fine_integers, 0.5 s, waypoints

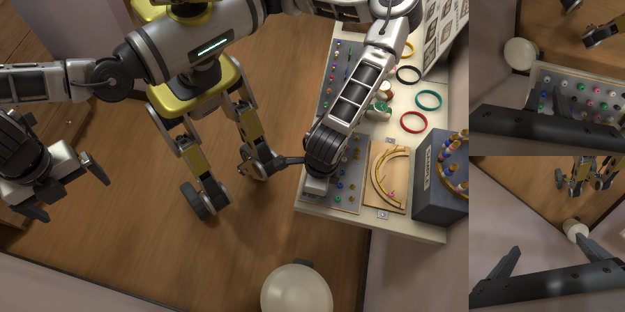R 252 -392 271, 0 0 -100, 0 100 0, 110. L 438 44 48, 0 0 -100, -63 78 0, 23. Base. Camera 627 -238 812, -43 20 -88, 56 82 -9
25197,-39199,27139,11,-31415,6,11000,43762,4360,4767,-10434,29584,41,2303,0,0,0

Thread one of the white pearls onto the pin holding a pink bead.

25193,-39193,27155,7,-31415,4,11000,43195,3692,4297,-10441,29605,-12,2304,-29,0,0
